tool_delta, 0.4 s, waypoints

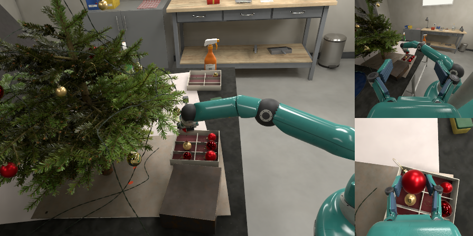R -15 787 1030, -7 76 65, 99 -3 14, 56. L 313 391 329, -28 7 96, 96 5 28, 96. Camera 1690, -4 58 81, 100 8 0

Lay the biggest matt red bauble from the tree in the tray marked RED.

R480498536500500500495 L500500500
